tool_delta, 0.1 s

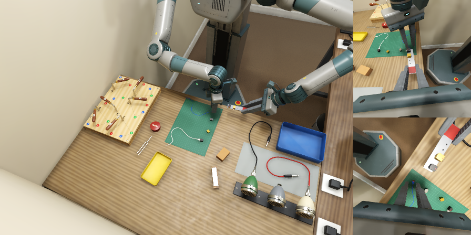R 122 1024 677, 0 100 0, 7 0 -100, 26. L 271 974 630, -65 73 20, 30 0 95, 23. Camera 1056, -6 85 52, 100 8 0

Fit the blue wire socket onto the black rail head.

R499501509500500501491 L500500500500500500477
